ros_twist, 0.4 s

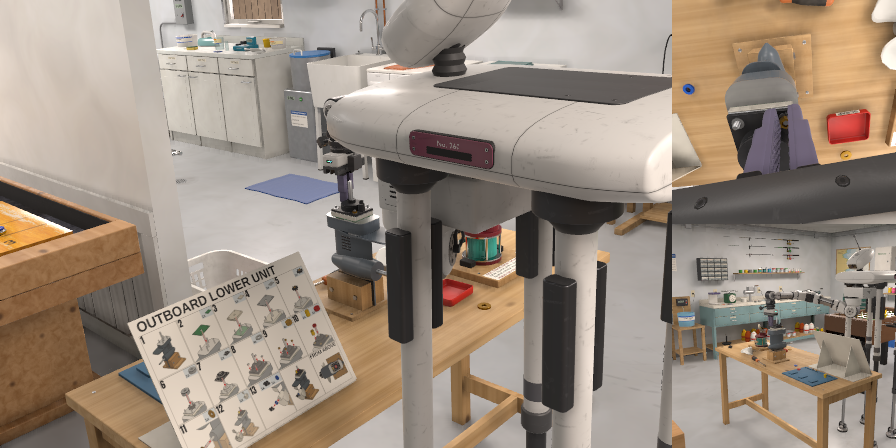R 791 -307 281, 0 0 -100, 18 -98 0, 9. Base. Camera -610 892 858, 73 -60 -33, -65 -75 -7

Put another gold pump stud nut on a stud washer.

twist: {linear: {x: -0.003, y: -0.009, z: -0.001}, angular: {x: 0.00, y: 0.00, z: -1.88}}
gripper: {position: 0.007}
cmd_vel: {linear: {x: 0.000, y: 0.000}, angular: {z: 0.000}}
